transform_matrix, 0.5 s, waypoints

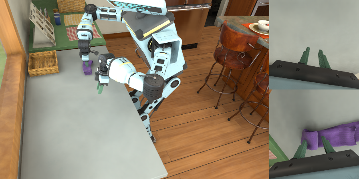R 455 -208 834, -8 -34 -94, 20 92 -34, 50. L 453 266 940, 26 -1 -97, 3 100 0, 30. Base. Camera 596 1180 1741, -28 -70 -65, -94 33 5
right matrix: -0.976 0.201 -0.081 0.455 0.217 0.917 -0.335 -0.208 0.007 -0.345 -0.939 0.834; gripper: 0.050
left matrix: -0.966 0.028 0.256 0.453 0.027 1.000 -0.008 0.266 -0.256 -0.001 -0.967 0.940; gripper: 0.030
base: 0.000 0.000 0.000

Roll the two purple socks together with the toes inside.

right matrix: -0.978 0.193 -0.072 0.455 0.206 0.932 -0.297 -0.206 0.010 -0.306 -0.952 0.834; gripper: 0.053
